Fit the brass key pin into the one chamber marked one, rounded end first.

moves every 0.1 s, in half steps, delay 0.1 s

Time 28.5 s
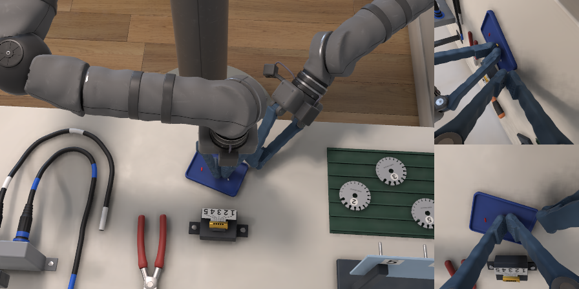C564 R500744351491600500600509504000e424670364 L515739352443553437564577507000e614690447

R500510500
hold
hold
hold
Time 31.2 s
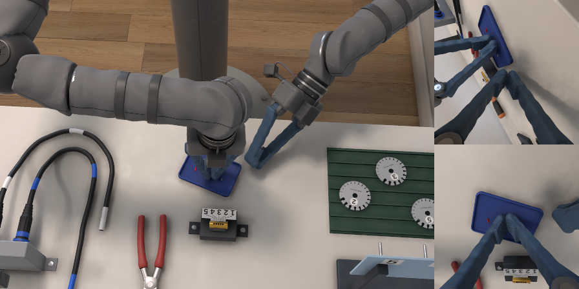C564 R495745350495600500600505504000e418671365 L515739352443553437563577507000e614690447

hold
hold
hold
hold
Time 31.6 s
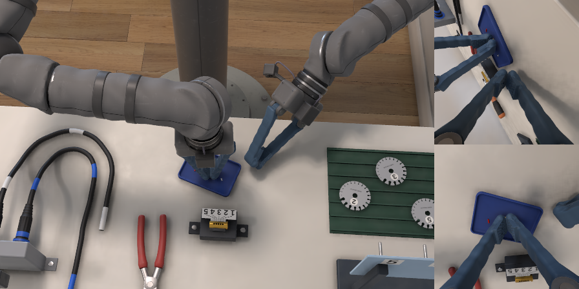C564 R495745350505600500600495504000e410674368 L515739352443553437563577507000e614690447

hold
L469504488
L442506480
L440510479
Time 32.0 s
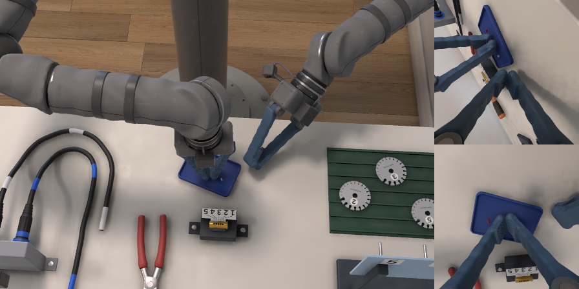C564 R495745350505600500600495504000e410674368 L511740351443553437563577507000e612691445

L463514486
L485516496
L496516499
hold
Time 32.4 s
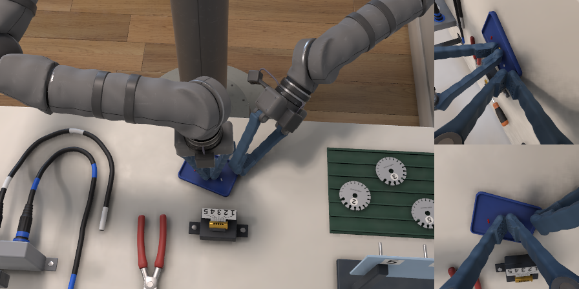C564 R495745350505600500600495504000e410674368 L507741350443553437563577507000e608694443

hold
hold
R499502502500500503500
R500496503501500508500
R503492502501500516500
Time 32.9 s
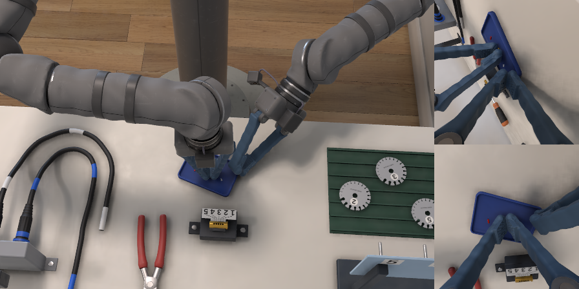C564 R495745350504600500600496504000e411674367 L507741349443553437563577507000e608694443

R507492501500500523500
R508494499499500524500
R508498499498500522500
R506502499499500514500
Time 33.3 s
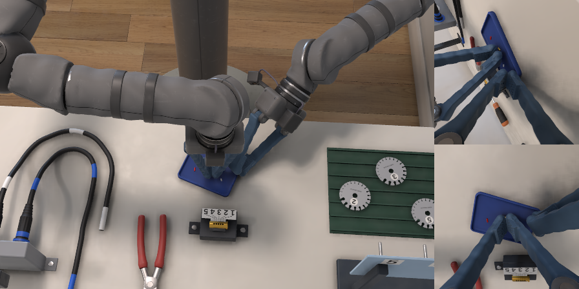C564 R496744351494600500600506504000e417671365 L507741349443553437563577507000e608694443

R503506500
R501508498
R498510499
hold
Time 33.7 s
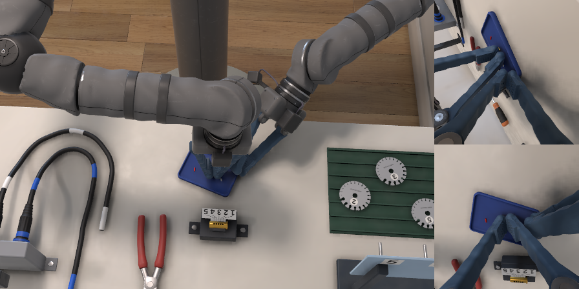C564 R496745351489599500599511504000e421669364 L507741349443553437563577507000e608694443

hold
hold
hold
R496506499e498510503
